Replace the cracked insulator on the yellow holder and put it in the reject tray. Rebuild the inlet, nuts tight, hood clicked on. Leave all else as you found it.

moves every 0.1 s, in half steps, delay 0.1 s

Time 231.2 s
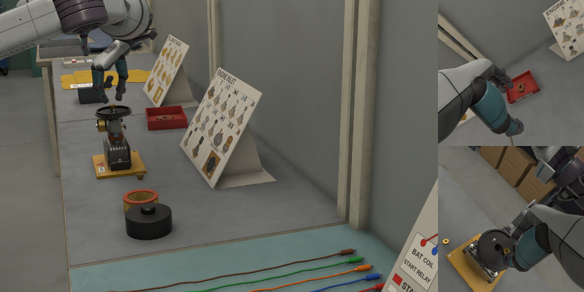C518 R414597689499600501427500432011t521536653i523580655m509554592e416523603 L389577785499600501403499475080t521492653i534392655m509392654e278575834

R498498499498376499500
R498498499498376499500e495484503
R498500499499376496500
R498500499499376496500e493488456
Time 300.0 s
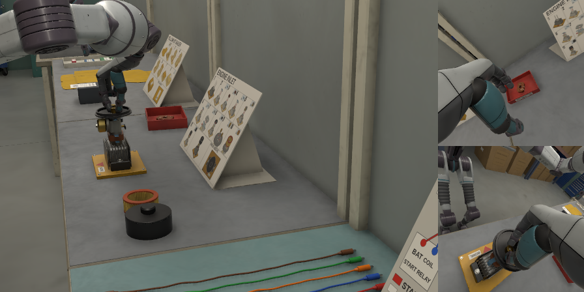C518 R417603679499600498427500568003t517542653i525575655m508555588e405528561 L389576785499600501403500475080t521492653i534392655m509392654e278575834

R500498500503588497500t507512497i501487496m500500496
R502498501504580499500t506514496i501486495m500500496e446434466
R504498501504558499500t505513496i501488496m500500496
Rt503511497i501490497m500500496
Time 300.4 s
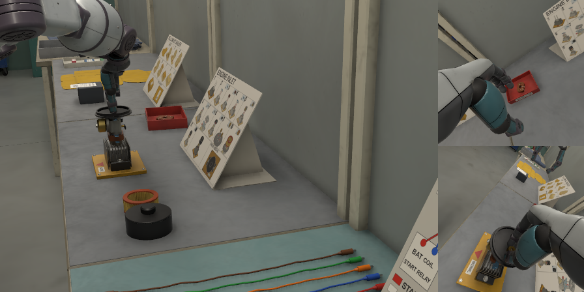C518 R416603678498600499485500599003t521542653i525573655m508555582e394518549 L389576785499600501403500475080t521492653i534392655m509392654e278575834

R506498498501506498500m500501497
Rt501511497
Rt501509497i501491497
Rt500504499i500496499e501506496
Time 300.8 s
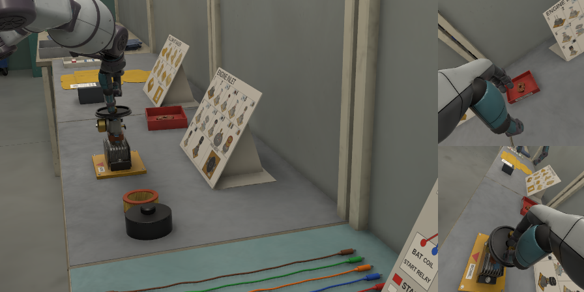C518 R416603678499600500496500600003t523542653i524574655m508556578e391514548 L389576785499600501403500475080t521492653i534392655m509392654e278576834

R506498500t500499500i500499500m500499501e503512495
Ri500501500e503510495
Rt500499500
hold
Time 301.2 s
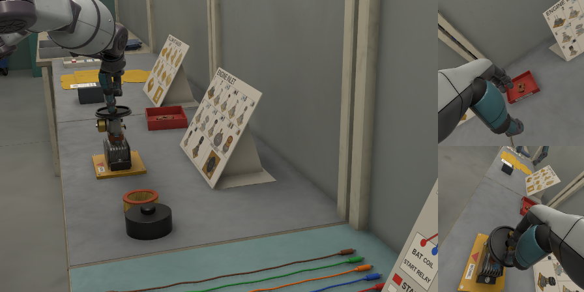C518 R416602678499600500496499600005t523540653i524575655m508555579e391515548 L389576785499600501403500475080t521492653i534392655m509392654e278575834

Rt500499500i500500499
hold
hold
Rt499497500i499502500
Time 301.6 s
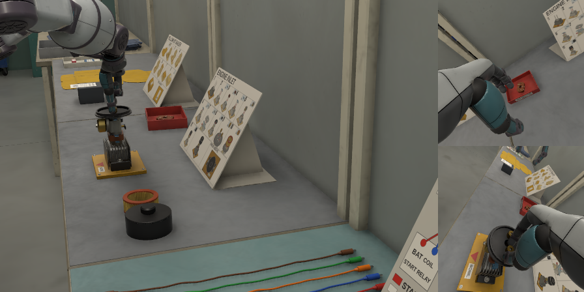C518 R417602678499600501496499600007t523539653i524577654m508555579e391515548 L389577785499600501403500475080t521492653i534392655m509392654e278575834

hold
R500486500t500498500e498508494
R499470498e498518486
R503456489500482500500t499499500m500499504e505542478
R510452475500458500500i500501500m500500505e515568480
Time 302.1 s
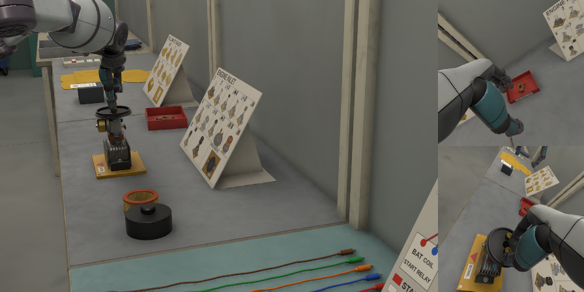C518 R417598678500600500495500600010t523537653i523579655m508555579e391517546 L389576785499600501403500475080t521492653i534392655m509392654e278575834

R517470461501436502500m500500504
R520492451499422502500m500500508
R520504449499412502500
R519512446499400502500m500500506e541526545
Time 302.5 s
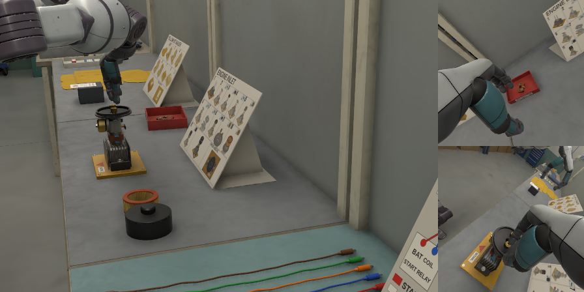C518 R420593669500600501450500586010t522536653i523580655m509554587e395530544 L389576785499600501403500475080t521492653i534392655m509392654e278575834

R520520441498390501500e544516557
R521526439496386501500m500500503e545516563
R522528441496388501500e540500566
R524530440494386502500e532492560
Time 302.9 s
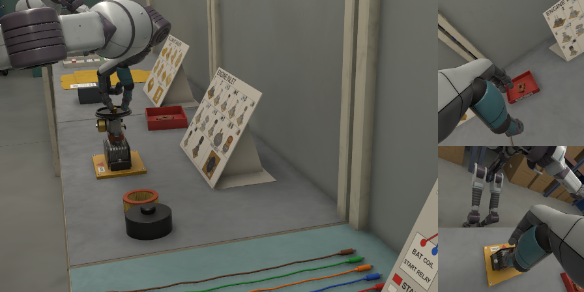C518 R424597657500600502403500526010t522536653i523580655m509554592e403535553 L389576785499600501403500475080t521492653i534392655m509392654e278575834

R523530438494382502500e525496547
R521532437496378499500e519508532
R520532435496378499500e507504511
R520530435496380499500e496486499
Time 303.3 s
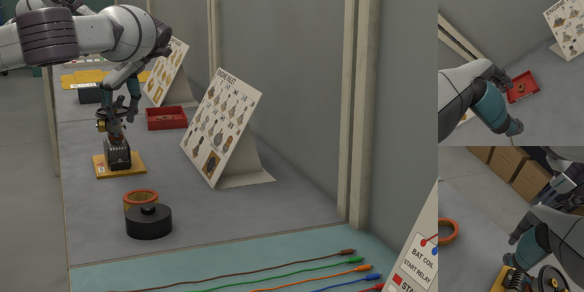C518 R429604644500600502417501445010t522536653i523580655m509554593e407536561 L389577785499600501403499475080t521492653i534392655m509392654e278575834

R520530435495382497500e483474482
R521530437497384497500e471480458
R519530437498384499500e460498434
R519530437498386499500e448518412
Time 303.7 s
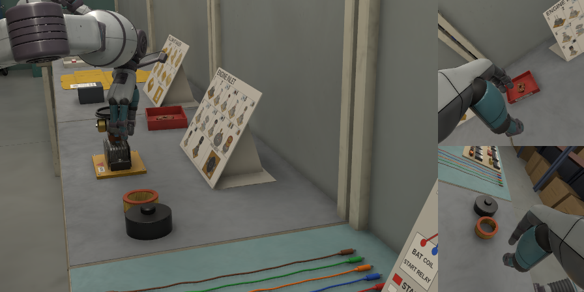C518 R434610630500600501486501401010t522536653i523580655m509554593e404533556 L389577785499600501403499475080t521492653i534392655m509392654e278575834

R519530437499388496500e428524390
R519530439501390496500e412538382
R517528444501396498500e395548372
R515524447501400498500
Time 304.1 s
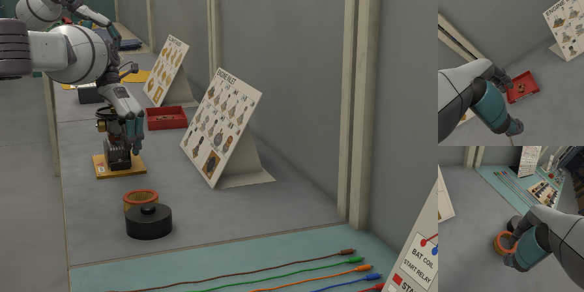C518 R438616618500600500561500421010t522536653i523580655m509554593e390538535 L389576785499600501403500475080t521492653i534392655m509392654e278576834

R514526449501406498500
R514526451503410497500
R515526453503412497500
R515528453503416497500
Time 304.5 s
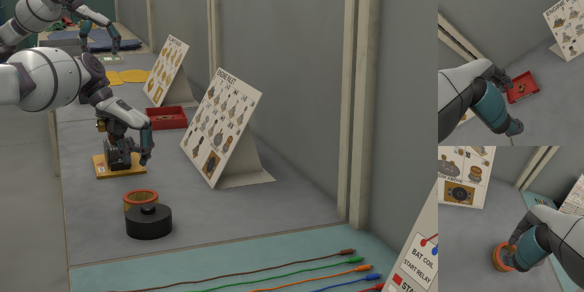C518 R441621607499600500597501476010t522536653i523580655m509554593e366552513 L389576785499600501403500475080t521492653i534392655m509392654e278576834

R515532455503422497500
R512538466504440499500
R508542482504466499500
R502534493
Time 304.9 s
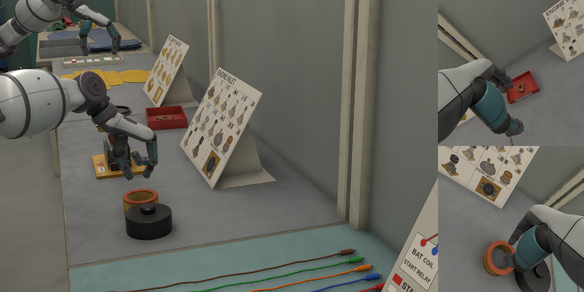C518 R444628599500600500597500524010t522536653i523580655m509554593e347564503 L389576785499600501403500475080t521492653i534392655m509392654e278576834

R499518498
hold
hold
hold
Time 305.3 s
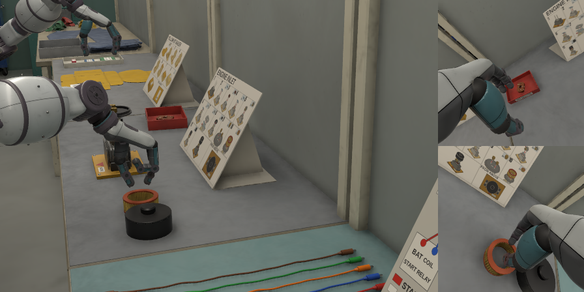C518 R444631599500600501596500527010t522536653i523580655m509554593e346565502 L389577785499600501403499475080t521492653i534392655m509392654e278576834

Rt499497501i500504501m500500501
Rt499486503i500517503m499502516
Rt499469503i504533503m498521544
Rt500459499i507536500m499548556
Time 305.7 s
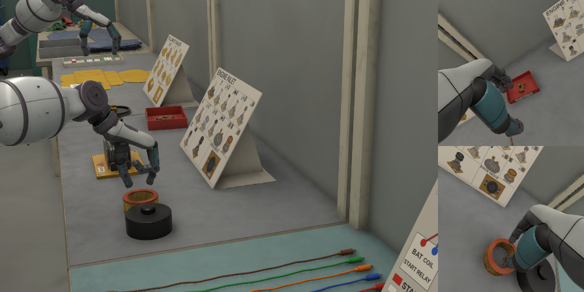C518 R444631599500600501596500527025t521528655i523592657m508554604e345565502 L389577785499600501403499475080t521492653i534392655m509392654e278576834

Rt501464496i507531496m501565541
Ri507518496m502556517
Rm502532502
Rt500497499
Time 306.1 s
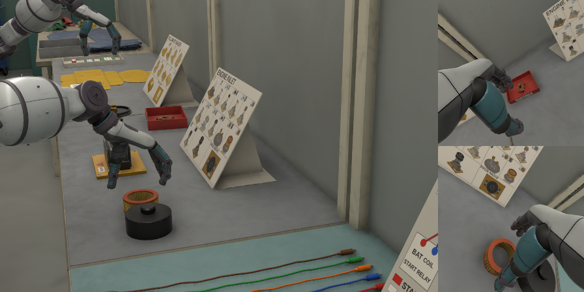C518 R444631599500600501596500527118t522488652i532628654m508623655e346565502 L389576785499600501403500475080t521492653i534392655m509392654e278576834

hold
R500504500t499507501i500496501m500497500
R500516500t499508501i500493501m500495500
R499532498i500493501m500495500
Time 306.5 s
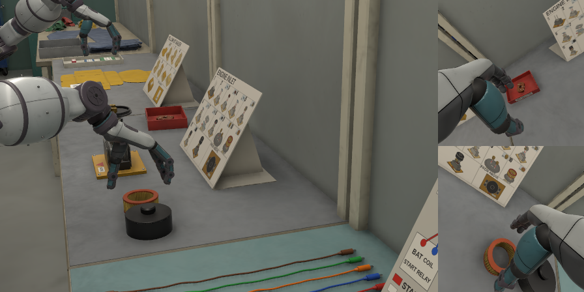C518 R444632599500600501596500527117t522490653i534627654m509628654e346565502 L389576785499600501403500475080t521492653i534392655m509392654e278576834

R499550498i500496500m500495500
R499558498t500504501i499500500m500499500
R500550500t500502500i500501499
R500532500t500504500i500497500m500497500
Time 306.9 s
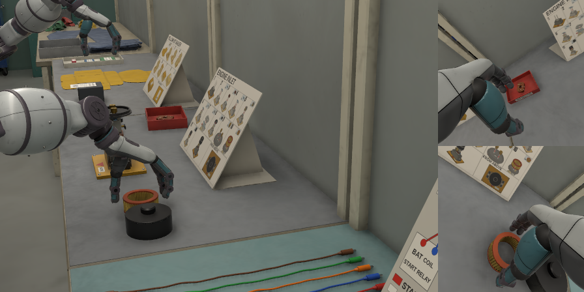C518 R444642599500600501596500527107t521496653i533622655m509623654e347565502 L389577785499600501403500475080t521492653i534392655m509392654e278576834

R500514500t500503500i501495500m500495500
Ri500495500m500495500
R500500500500498500500i501500500m500499500
Rt500506500i500499500m500498500
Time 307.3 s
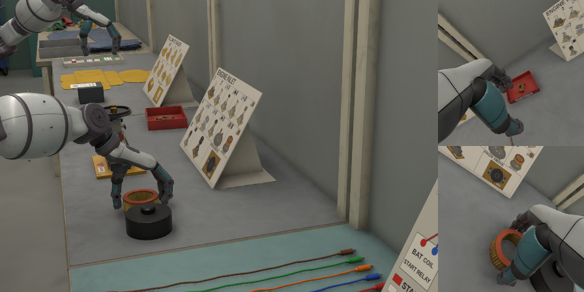C518 R444645599500600501596500527099t521499653i534617655m509619654e348565503 L389576785499600501403500475080t521492653i534392655m509392654e278576834

R500500500t500502500i500498500m500498500
Rt500504500i500493500m500494500
Rt500504500i500491500m500492500
Ri500490500m500490500
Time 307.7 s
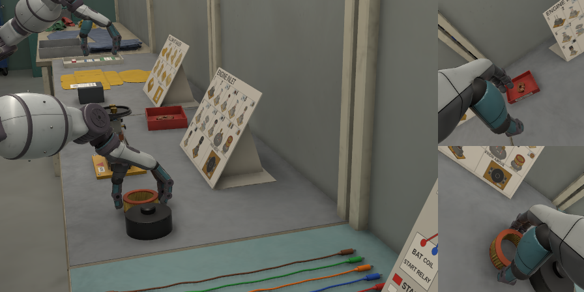C518 R444645599500600501596500528091t521503653i534613655m509615654e348565503 L389577785499600501403500475080t521492653i534392655m509392654e278576834

Rt500499500i499500500m500495500
Rt500503500i499500500m501500500
Rt500510501i500498500m501500500
Rt501515501i500494501m500497500
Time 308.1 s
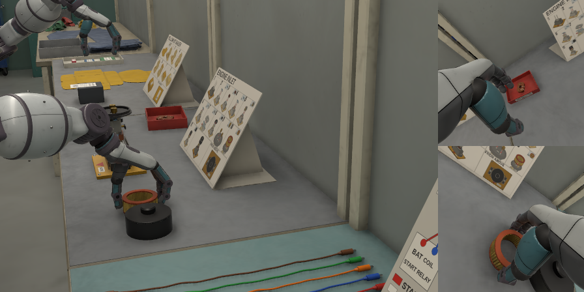C518 R444645599500600501596500527088t521503653i533610655m509611655e348565503 L389577785499600501403500475080t521492653i534392655m509392654e278576834

Ri500494500m499495499
Rt501512500i499493500m499494499
hold
Rm500494500
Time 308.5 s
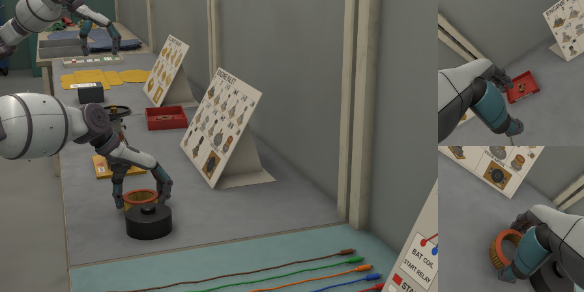C518 R444645599500600501596500527085t521505653i533610654m509611654e348565503 L389577785499600501403499475080t521492653i534392655m509392654e278576834

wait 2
R501482502
R498462507
R493442520
R485430539
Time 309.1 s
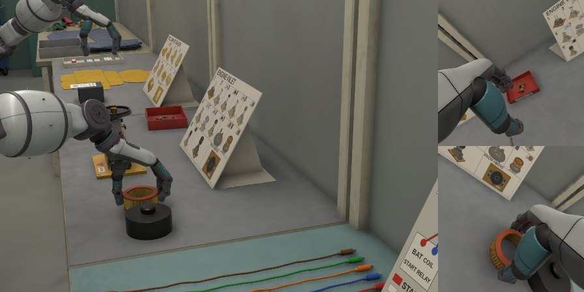C518 R444641599500600501596500527085t521505653i533610654m509611654e347565502 L389577785499600501403499475080t521492653i534392655m509392654e278576834

R479422570
R469418595
R465418606
R464418608
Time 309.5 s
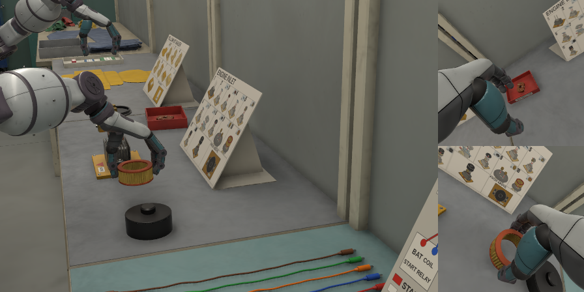C518 R440626612500600501596499527085t521505653i533610654m509611654e354561505 L389576785499600501403499475080t521492653i534392655m509392654e278576834

R464418608500500500500e584440553
R465418606e584430561
R465418606e584428571
R464420608e582424578
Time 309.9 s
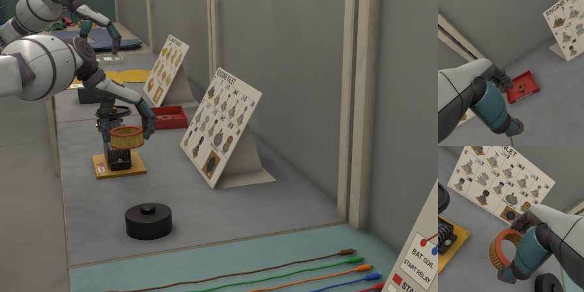C518 R432608635501600501596499527085t521505653i533610654m509611654e371550516 L389576785499600501403499475080t521492653i534392655m509392654e278575834

R463424611
R461432613
R459450620e577424614
R459468622e572426626
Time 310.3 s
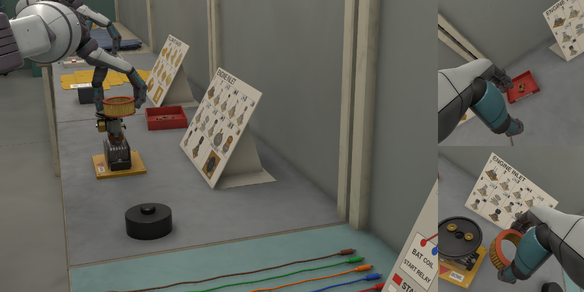C518 R424593658501600501596499527085t521505653i533610654m509611654e388534534 L389577785499600501403499475080t521492653i534392655m509392654e278575834

R463486611e561444616
R471502588500500500500e548466597
R482520552
R491530521
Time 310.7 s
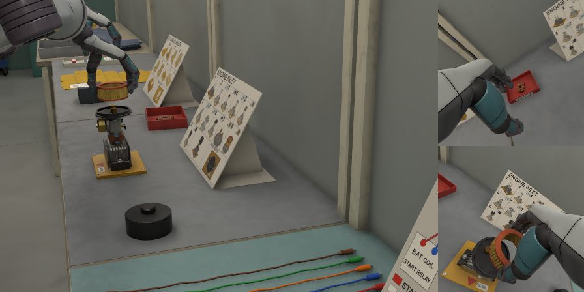C518 R416589681500600500596500527085t521505653i533610654m509611654e401522558 L389577785499600501403499475080t521492653i534392655m509392654e278575834

R497522503
hold
R500500500
hold
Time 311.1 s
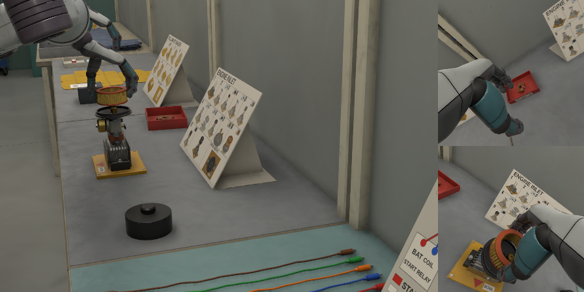C518 R415593684500600501596500527085t521505653i533610654m509611654e404523562 L389576785499600501403499475080t521492653i534392655m509392654e278575834

R500504500
R502518499
R501532498
R500536500
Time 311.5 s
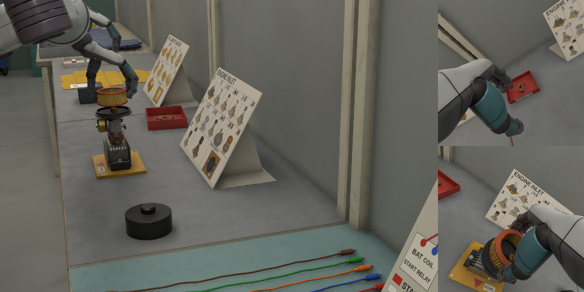C518 R415595684500600501596500527085t521505653i533610654m509611654e404524562 L389576785499600501403500475080t521492653i534392655m509392654e278575834

R498534501e507510502
R498520501
hold
hold
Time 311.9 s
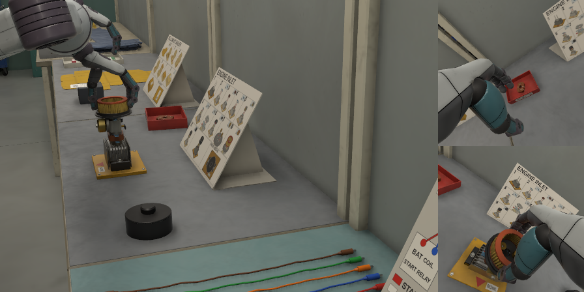C518 R415601684500600501596500527085t521505653i533610654m509611654e405526562 L389576785499600501403500475080t521492653i534392655m509392654e278575834

hold
hold
hold
R502500499
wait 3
Rt500506500i500497500m500497500
Rt501500500i500499500m500499500
R502498499t500499500i500501500m500501500
hold
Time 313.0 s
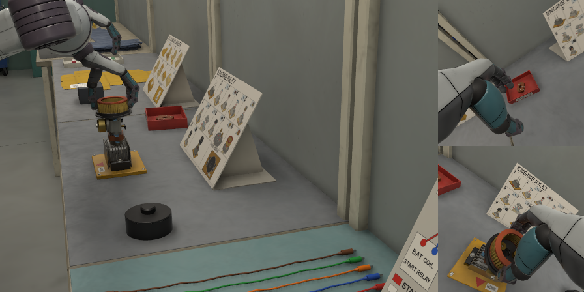C518 R415601684500600501596500527086t521504653i533610654m509611654e405526562 L389577785499600501403500475080t521492653i534392655m509392654e278575834

Rt499500500i500502500m500502500
Rt500499500
Rt500496500i500504500m500504500
hold
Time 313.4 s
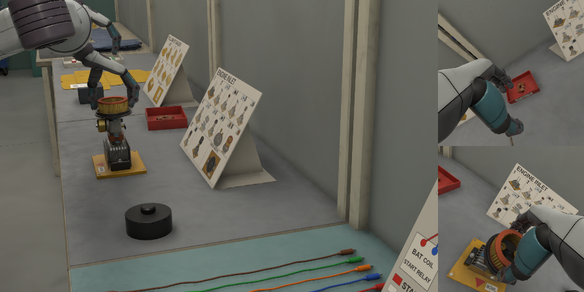C518 R415601684500600501596500527090t521503653i534612654m509613654e405526562 L389576785499600501403500475080t521492653i534392655m509392654e278575834

Rt500498500i500503500
R500498500
R500484500
R499466498
